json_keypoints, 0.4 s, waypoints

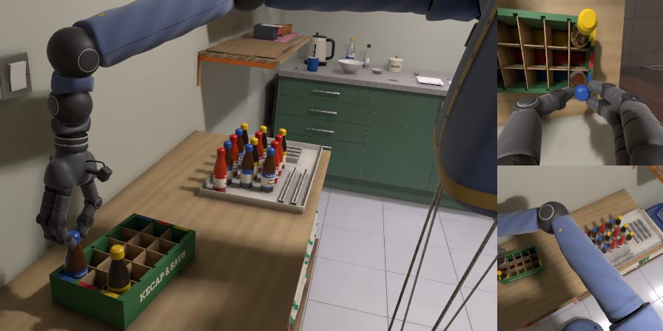R 834 247 163, 0 10 -100, 8 99 10, 22, tips 0 -22 176, 15 23 178, -15 21 178. Base. Camera 288 879 663, 26 -88 -39, -95 -31 7
{"arm": {"points": [834.6, 235.2, 282.1, 832.7, 225.9, 160.7, 835.9, 267.7, 164.7], "thumb": [0.0, -22.3, 176.2], "index": [15.2, 23.1, 177.7], "middle": [-15.2, 21.5, 177.8]}, "base": [0.0, 0.0, 0.000]}

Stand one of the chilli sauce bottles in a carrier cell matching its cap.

{"arm": {"points": [827.8, 192.8, 324.8, 827.0, 179.1, 203.0, 830.7, 228.7, 207.6], "thumb": [0.0, -27.0, 176.2], "index": [15.2, 25.1, 177.7], "middle": [-15.2, 24.9, 177.8]}, "base": [0.0, 0.1, 0.000]}
